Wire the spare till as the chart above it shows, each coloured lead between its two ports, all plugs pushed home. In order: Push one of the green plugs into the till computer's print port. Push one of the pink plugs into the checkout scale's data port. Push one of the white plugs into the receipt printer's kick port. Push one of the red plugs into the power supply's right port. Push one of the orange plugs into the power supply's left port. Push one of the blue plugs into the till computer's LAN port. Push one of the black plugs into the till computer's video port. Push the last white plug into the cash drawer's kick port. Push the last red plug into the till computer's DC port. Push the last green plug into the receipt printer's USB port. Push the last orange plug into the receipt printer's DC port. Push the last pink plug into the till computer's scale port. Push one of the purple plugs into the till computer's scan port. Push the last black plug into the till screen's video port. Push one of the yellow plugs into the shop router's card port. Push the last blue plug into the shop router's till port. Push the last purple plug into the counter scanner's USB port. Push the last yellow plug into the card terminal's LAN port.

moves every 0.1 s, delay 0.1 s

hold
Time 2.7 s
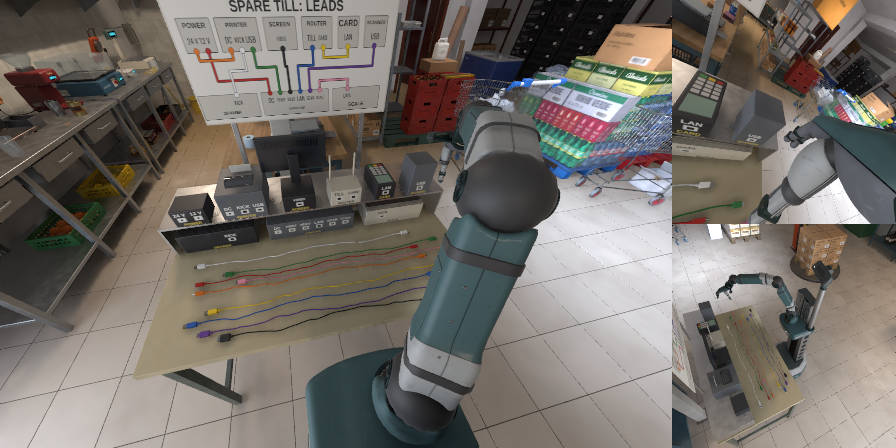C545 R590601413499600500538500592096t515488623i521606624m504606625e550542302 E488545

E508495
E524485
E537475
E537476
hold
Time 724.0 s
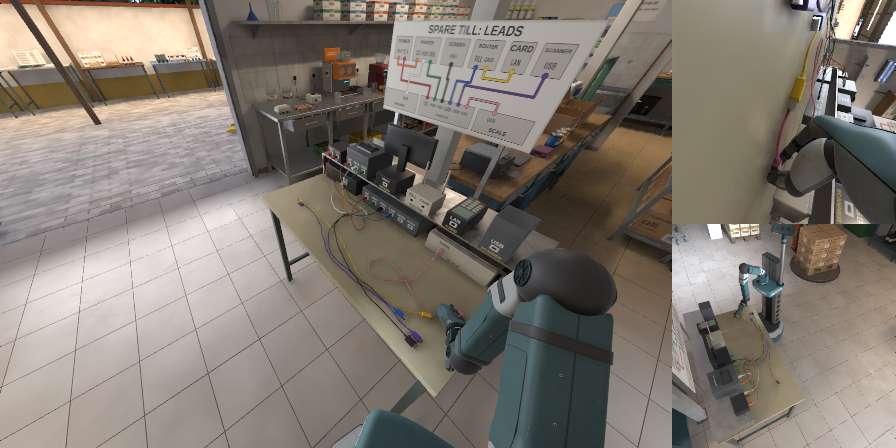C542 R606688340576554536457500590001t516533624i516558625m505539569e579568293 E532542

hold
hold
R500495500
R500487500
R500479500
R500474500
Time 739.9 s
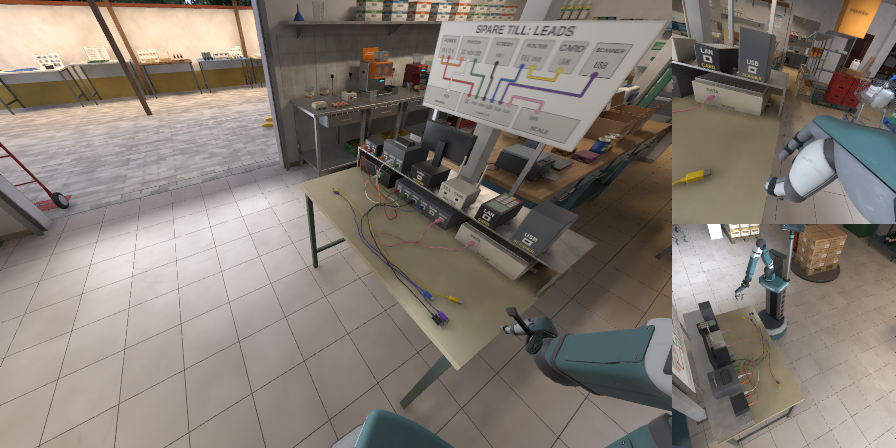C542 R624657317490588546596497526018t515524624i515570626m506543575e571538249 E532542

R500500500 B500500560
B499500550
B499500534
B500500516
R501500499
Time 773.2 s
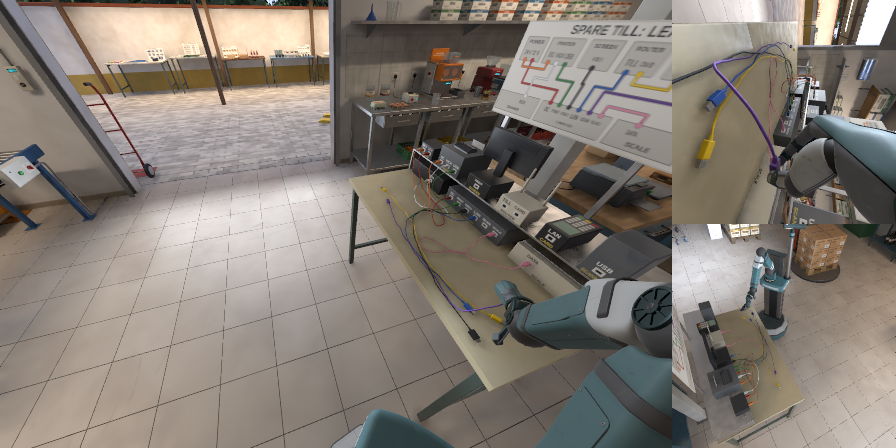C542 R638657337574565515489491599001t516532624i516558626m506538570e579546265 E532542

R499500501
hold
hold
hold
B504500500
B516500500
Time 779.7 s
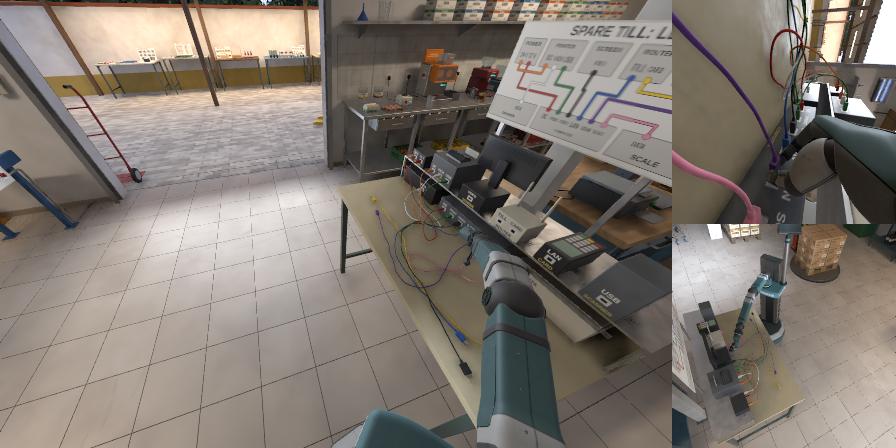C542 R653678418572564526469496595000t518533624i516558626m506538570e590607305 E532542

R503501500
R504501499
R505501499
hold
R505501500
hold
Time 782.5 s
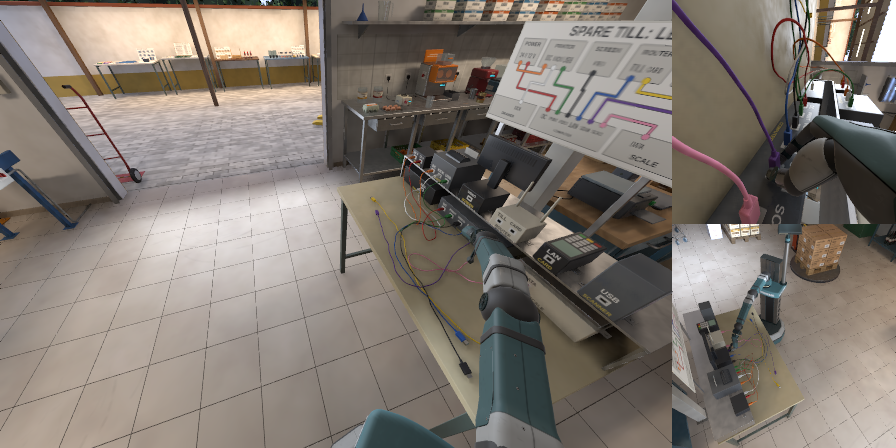C542 R656678419572566523469500595000t519535623i516561626m506535576e591613306 E532542

R498500500
R498500500
R498500500i503483494
Rt501522490i503484495
Rt501517493i502488497
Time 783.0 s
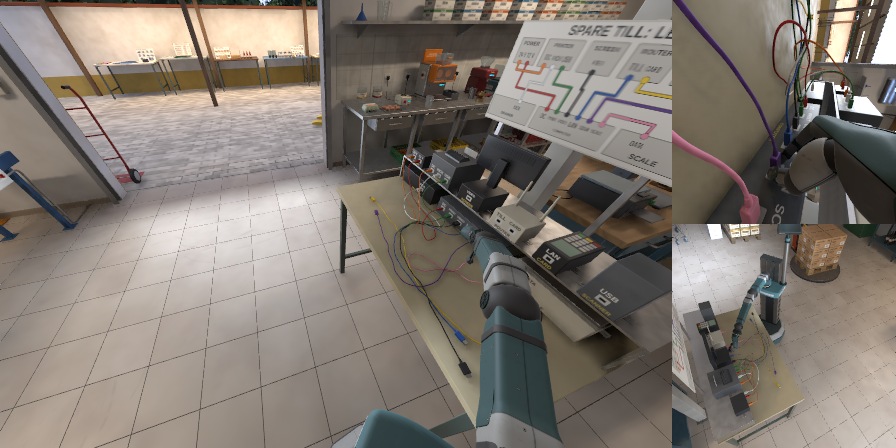C542 R655678419572565524468501595000t519537623i515562627m506535576e591611305 E532542

Rt500505498i500495499
Rt500498501i499500500
Rt500496500i500502499
R499500500t501495500i500505499
Rt499489500i500511499m500503498
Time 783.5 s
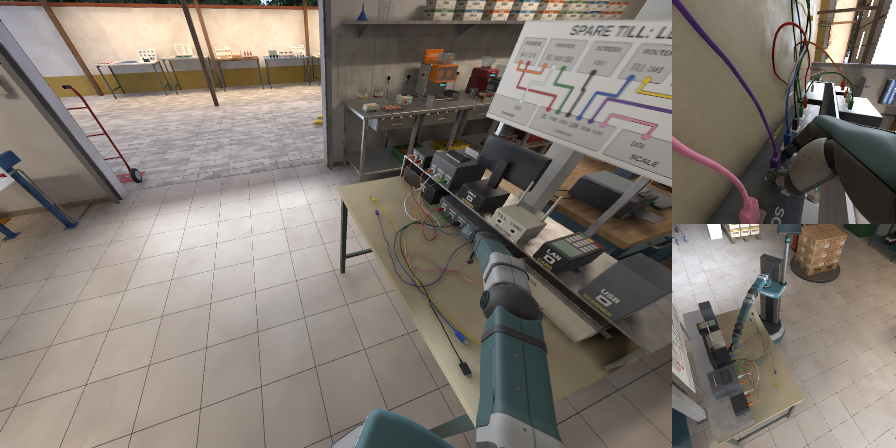C542 R655678419572565524468501595001t518533624i515563627m506535576e591611305 E532542

Rt498488500i500507499m501503500
Rt497494501m500506499
R501500499i500499500m500504501
Rm500503500
R501499500i500498500m500502500
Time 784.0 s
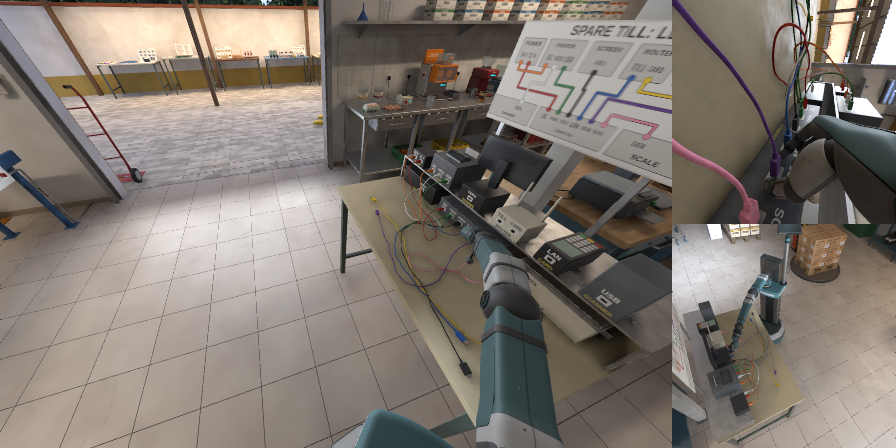C542 R655678419572565524468501595018t516523624i515572626m506540575e591611305 E532542

R497497499m500502500
R493494497
R490490495m500502500
R489488493500499501500
R487485491
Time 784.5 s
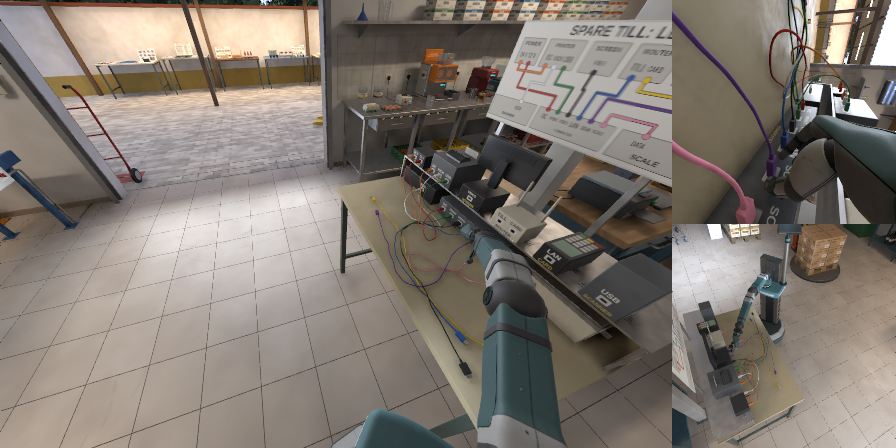C542 R653675417572565524468500595017t516524625i515570626m506542575e590605305 E532542

R485483490
R485484491500499501500
R488488493
R493493496
hold
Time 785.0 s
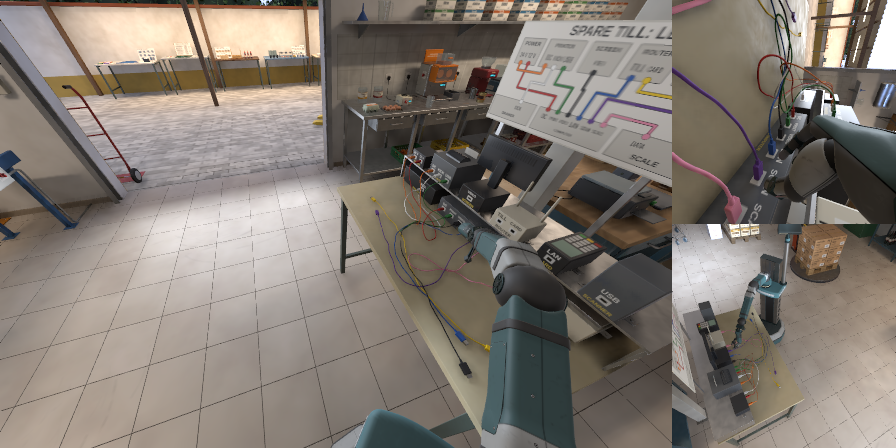C542 R645668413571566525466500594018t516524625i515570626m506543575e587590302 E532542

R500500500500500500500
hold
hold
R488497495500499500500t500498500i500502500
R475494491500497500500
R463491486500496501500m500500499
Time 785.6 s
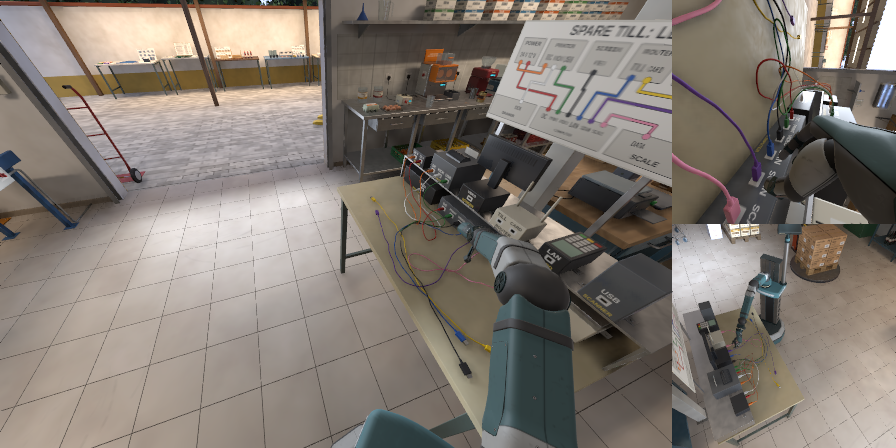C542 R643667412570566526466500594018t516524625i515570626m506543575e585587301 E532542

R458491481500497503500
R461492472500501507500
R467493465500505512500
R475495461500508515500
R482498461499510516500
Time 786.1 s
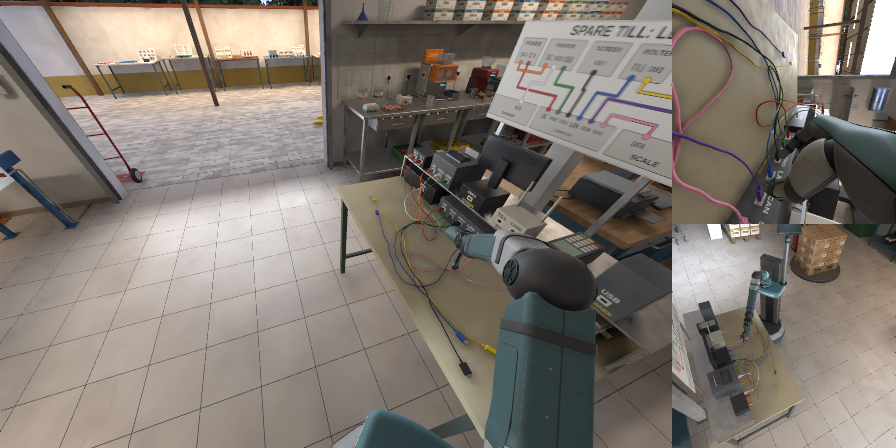C542 R623663400564572528465495594021t516522625i515572626m506543574e577569294 E532542

R487500463499511516500
R491500464499512515500
R492500463499512515500
R492500463499513515500
R492500464500513514500
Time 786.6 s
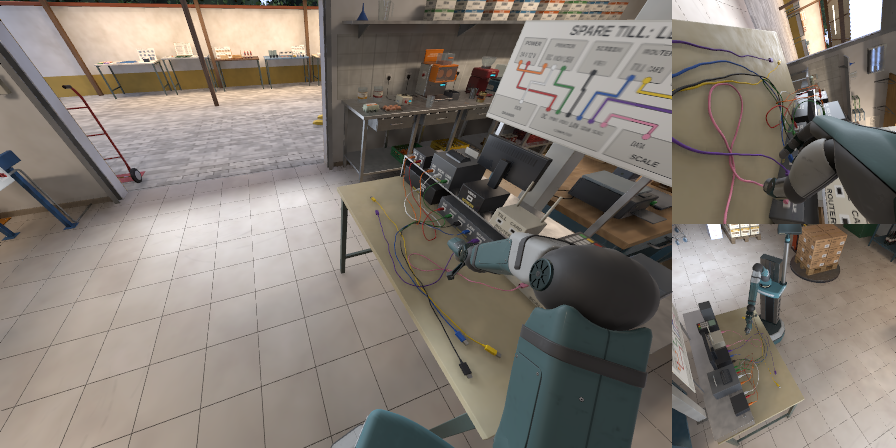C542 R615663380546587516487489598021t516522625i515572626m506543574e574557284 E532542

R492500465500513514500
R492500464499513514500
R493500464499513513500
R493501464499514513500
R492501464499514513500
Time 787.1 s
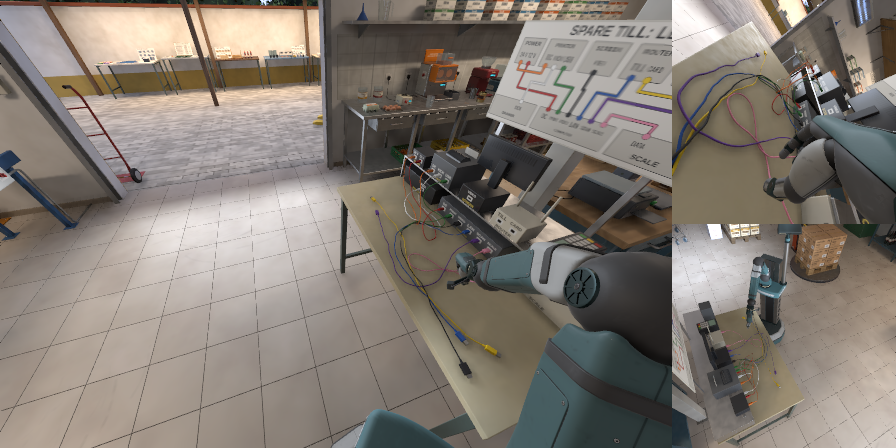C542 R609663360526596508513488598021t516522625i515572626m506543574e572548274 E532542

R492500464499514512500
R492500464499514512500
R493501465499514511500
R493501466499514510500
R494501471499512509500
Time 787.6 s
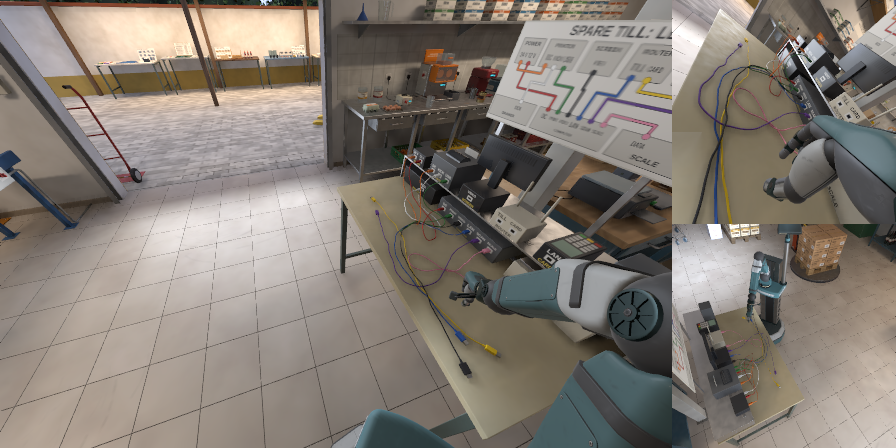C542 R603663341505600504540495591021t516522625i515572626m506543574e569542263 E532542

R495501477499509507500
R498501488499505504500
R500500496
R501500500500500500500
hold
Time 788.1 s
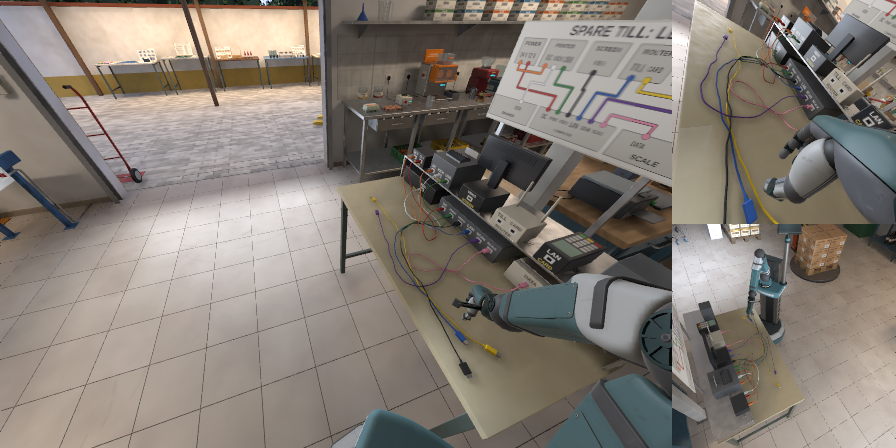C542 R601664332495600503553500585021t516522625i515572626m506543574e567540258 E532542

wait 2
B500500496
B499500490
B499500483
B498500476
B498500469
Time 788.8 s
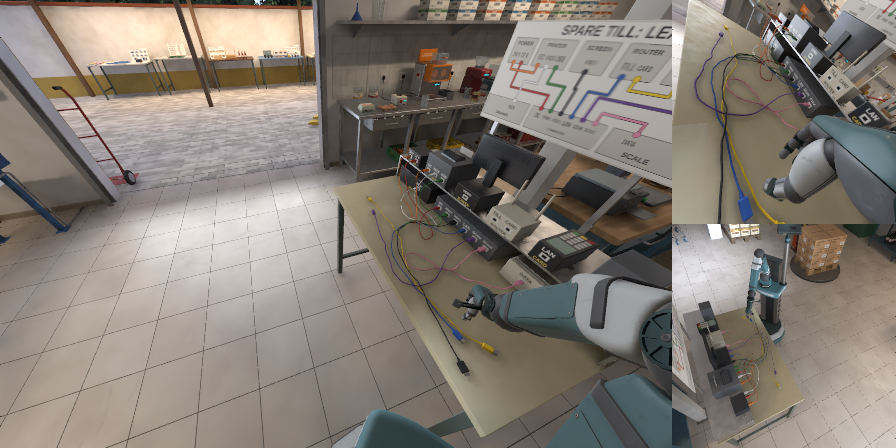C542 R601664332495600503553500585021t516522625i515572626m506543574e567540258 E532542

R500500499 B497500462
B496500456
B496500450
R501499500 B496500444
B495500439
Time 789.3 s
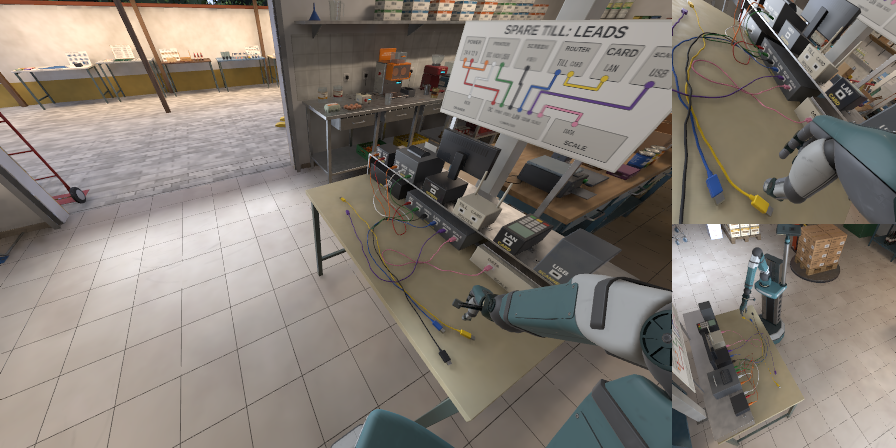C542 R601664331495600503553500585021t516522625i515572626m506543574e567540258 E532542

B494500434
R500500499 B494500430
B494500426
B494500422
B494501419
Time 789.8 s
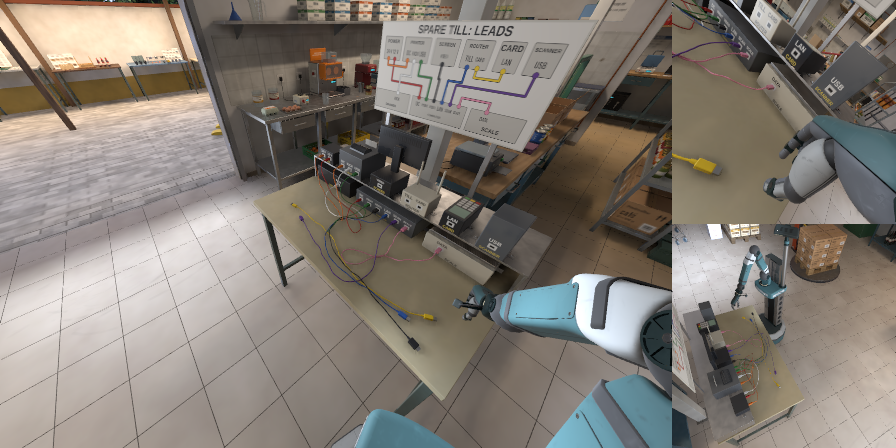C542 R601664331496600503553500585021t516522625i515572626m506543574e567540258 E532542

B494501417
B493501416
B493501415
B493501414
R501500499 B493501414
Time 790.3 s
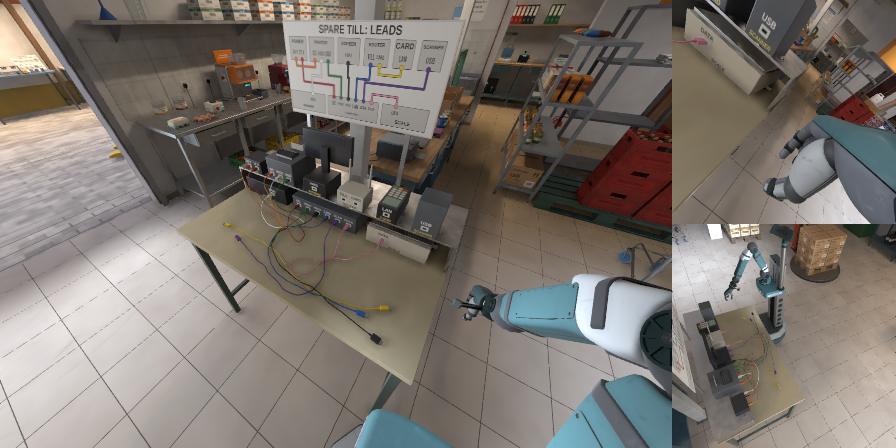C542 R601664331495600503553500585021t516522625i515572626m506543574e567540258 E532542

B493501415
B493501416
B494501418
B494501421
B494501424
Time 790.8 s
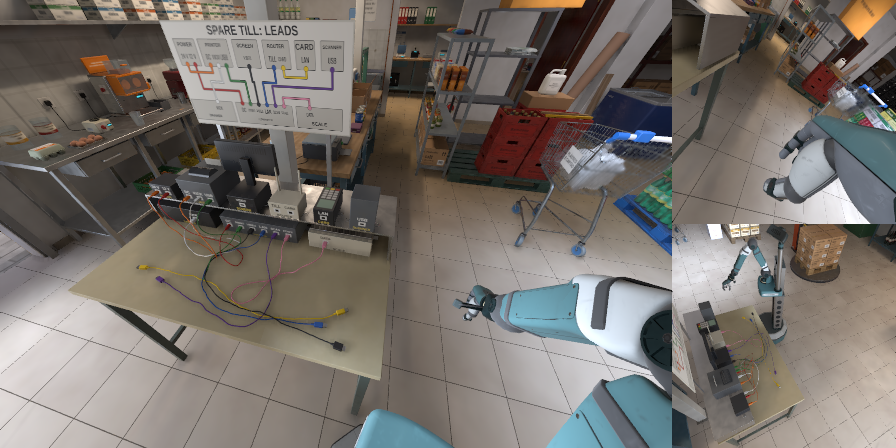C542 R601664331496600503553500585021t516522625i515572626m506543574e567540258 E532542

B494501427
B495501431
R500500500 B495501436
B495501440
B496501446
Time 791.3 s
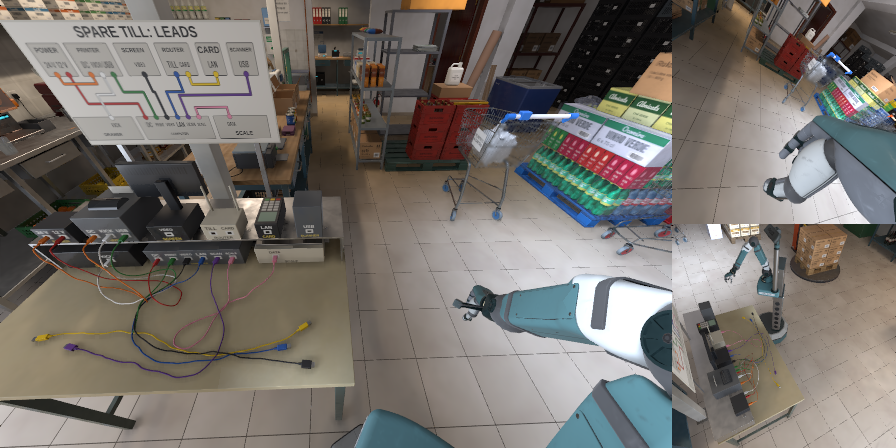C542 R601664331495600503553500585021t516522625i515572626m506543574e567540258 E532542

B497500452
R500500501 B497500458
B497500464
B498500470
B498500477
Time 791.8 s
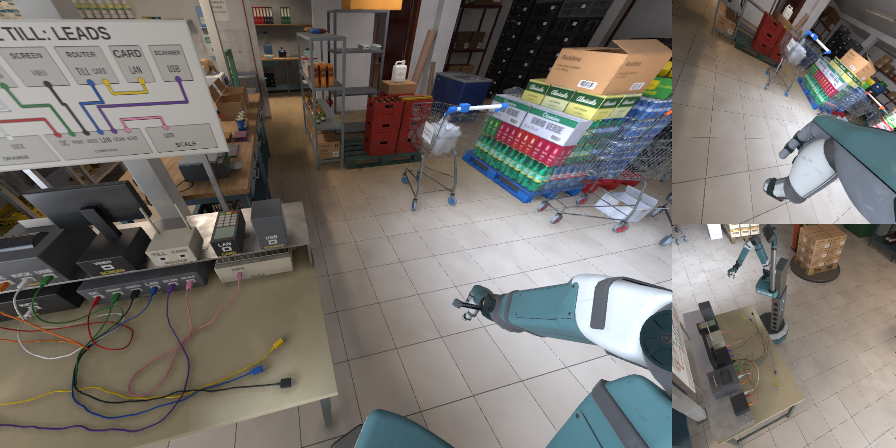C542 R601664331495600503553500585021t516522625i515572626m506543574e567540258 E532542

B499500485
R499500500 B499500492
B498500499
B491500505
B482500511
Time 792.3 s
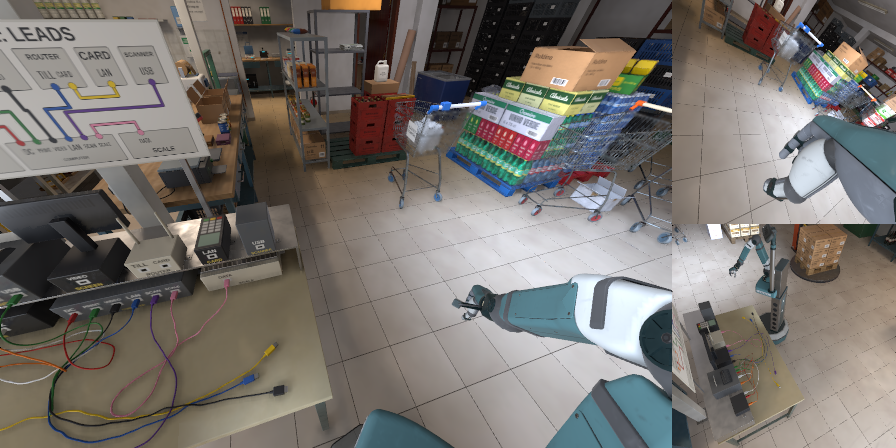C542 R601664332495600503553500585021t516522625i515572626m506543574e567540258 E532542

B471500518
B462499524
R499499499 B454499529
B447499532
B440498535
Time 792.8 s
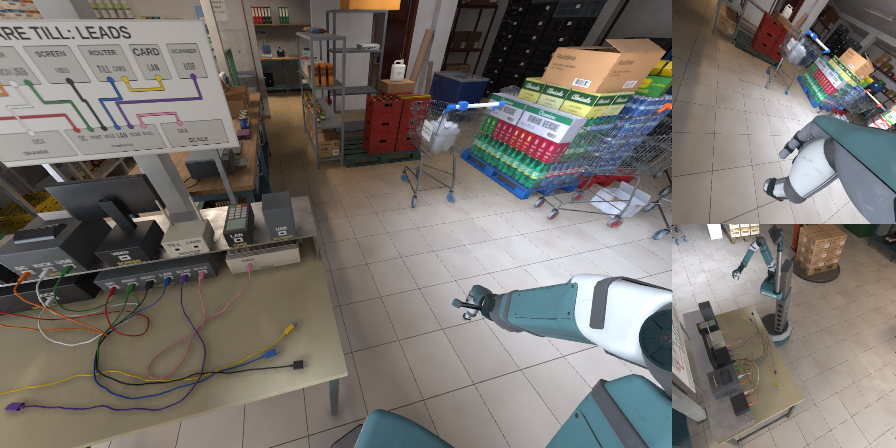C542 R601664331495600503553500585021t516522625i515572626m506543574e567540258 E532542

B435498539
B432497539
R500500500 B430497540
B430497539
B431497538
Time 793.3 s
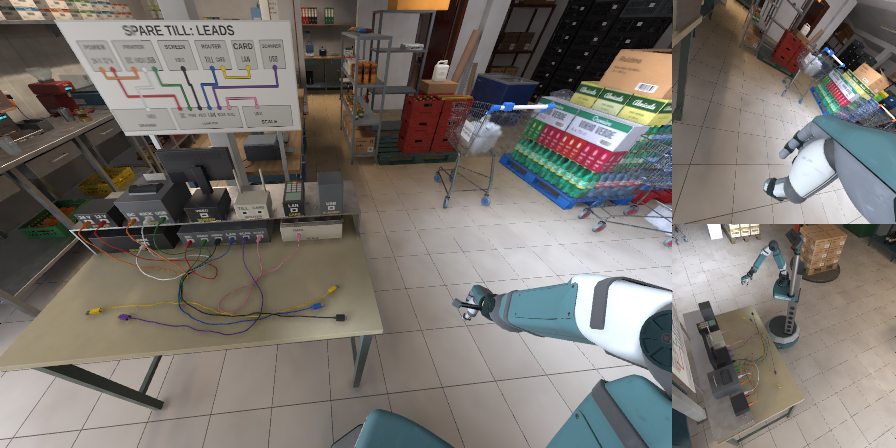C542 R601664332495600503553500585021t516522625i515572626m506543574e567540258 E532542

B434497537
B438498534
B443498530
B449498528
B457498524
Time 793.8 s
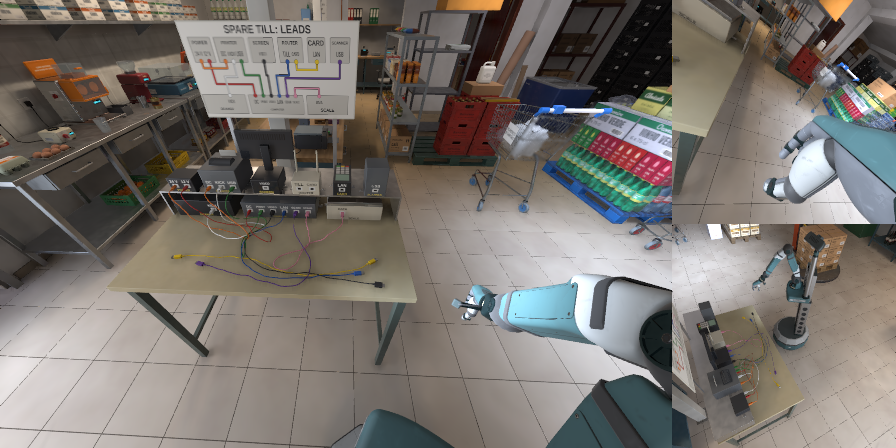C542 R601664332495600503553500585021t516522625i515572626m506543574e567540258 E532542

B466499517
R502501501 B476499511
B485499507
B496499505
B509499511
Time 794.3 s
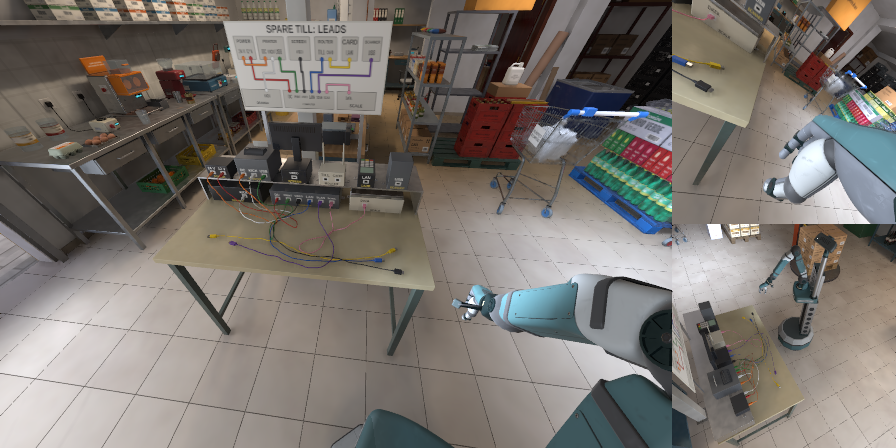C542 R601664332495600503553500585021t516522625i515572626m506543574e567540258 E532542

B524500526
R500501502 B538501545
B549502559
B556503567
R500500501 B561504572
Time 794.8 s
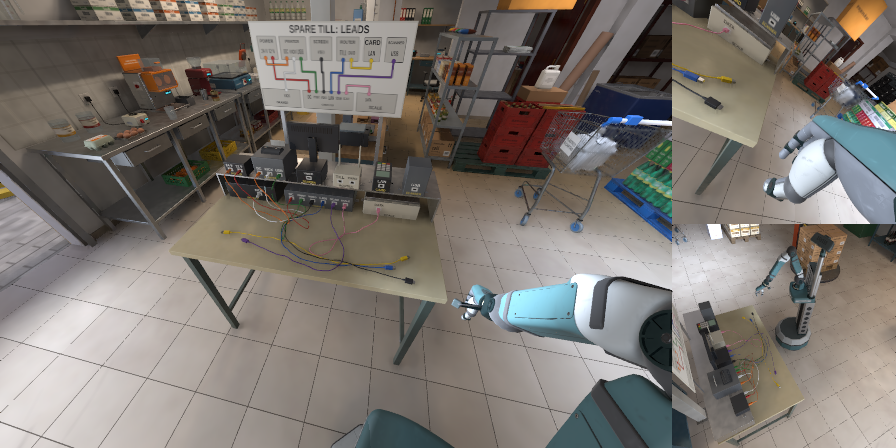C542 R601664332495600503553500585021t516522625i515572626m506543574e567540258 E532542

B561504572
B557504567
B549503557
B539502544
B525501528
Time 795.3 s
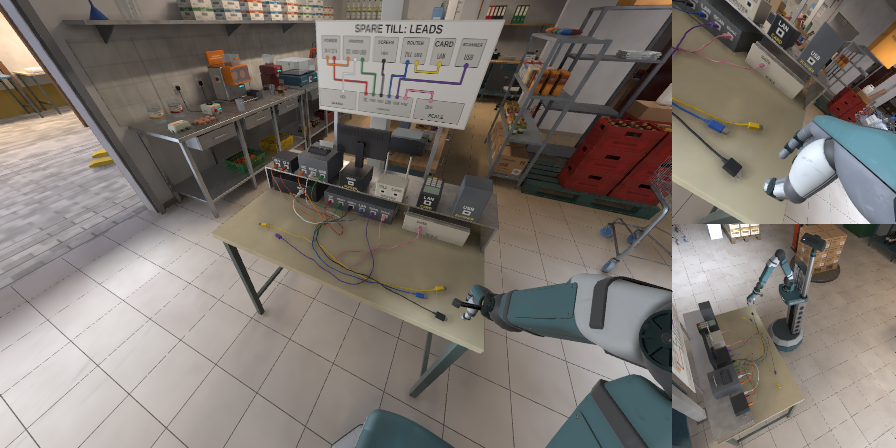C542 R600664332495600503553500585021t516522625i515572626m506543574e567540258 E532542

R500499498 B511501513
hold
R500499498
hold
hold
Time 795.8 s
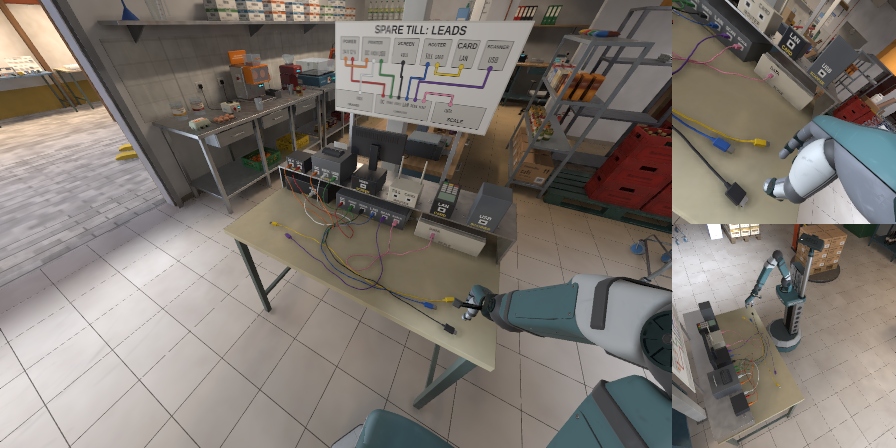C542 R601663332495600503553500585021t516522625i515572626m506543574e567540258 E532542

hold
hold
R499505499501501501500 B500500500
R498510498501502501500
R496515498501503502500
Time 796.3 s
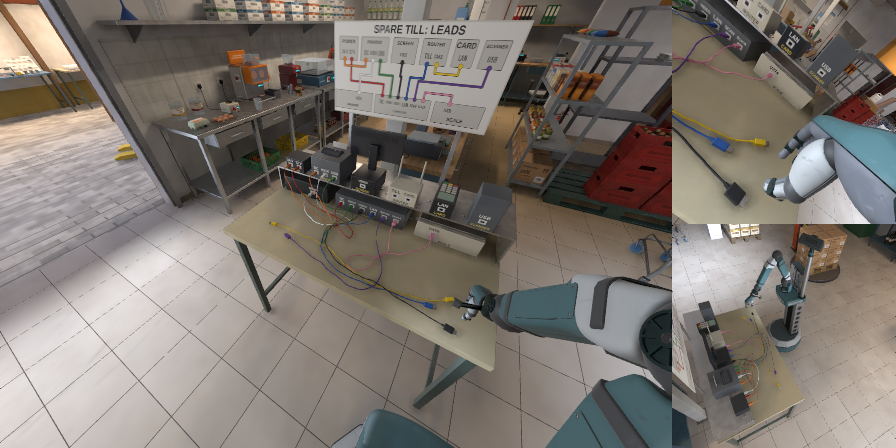C542 R601664331495600503553500585021t516522625i515572626m506543574e568540258 E532542

R495520497502504503500
R494526496503505504500
R493530495503506504500
R493529495503506504500
R494525495503505504500
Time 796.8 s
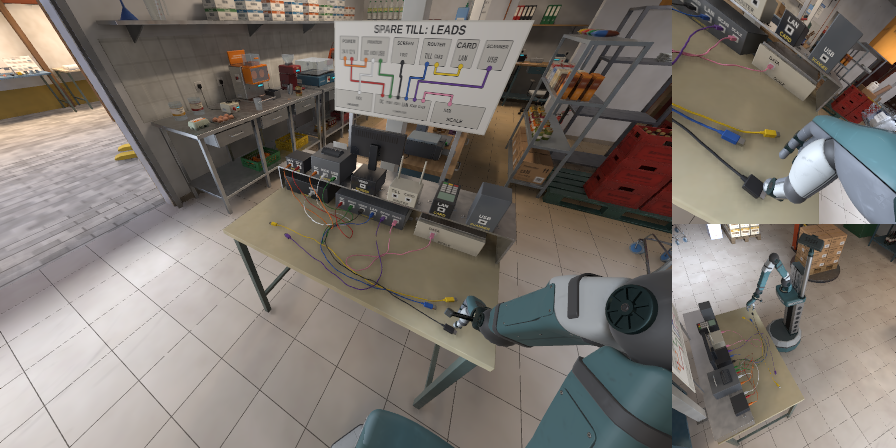C542 R598676330490599508560500580021t516522625i515572626m506543574e572545267 E532542

R495520496503504503500
R496516497502503502500
R497512498501502502500
R498509498501502501500
hold
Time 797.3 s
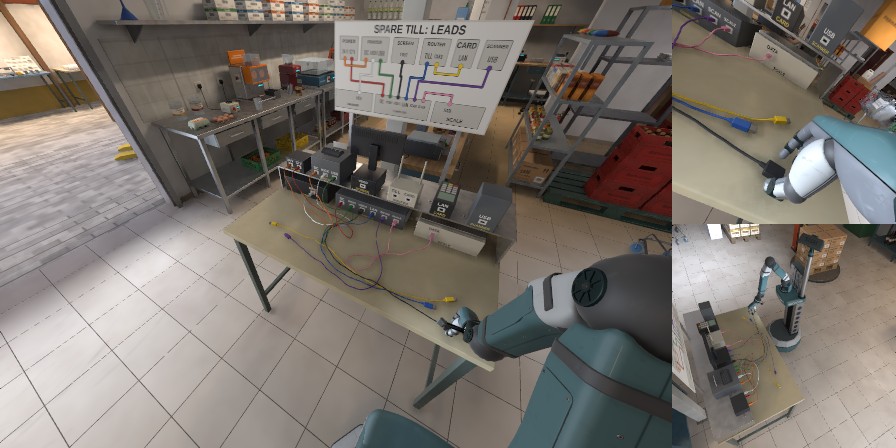C542 R595686328485598512566500576021t516522625i515572626m506543574e575551275 E532542

hold
R500500500
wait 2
Rt500506500i500494500
hold
Ri500494500
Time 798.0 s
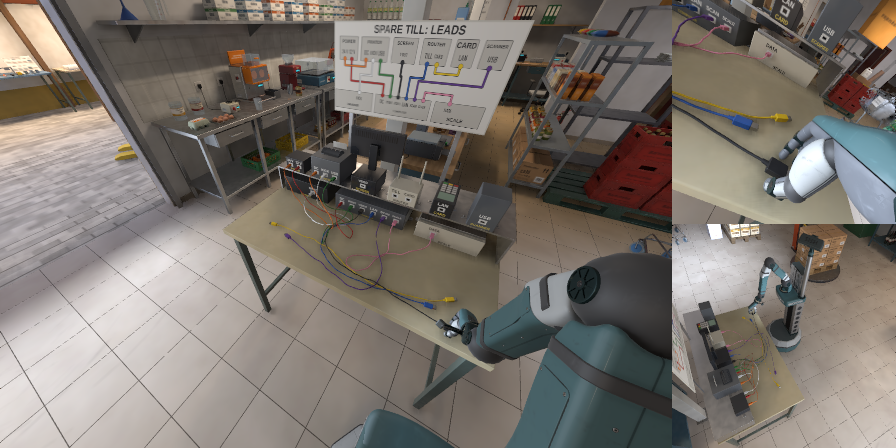C542 R595687328485598514566500575017t516524625i515570626m506543574e576552276 E532542

Rt500505500i500494500
Rt500505500i500494500
Ri500494500
Rt499500500i500498500
Rt500504498i501494498
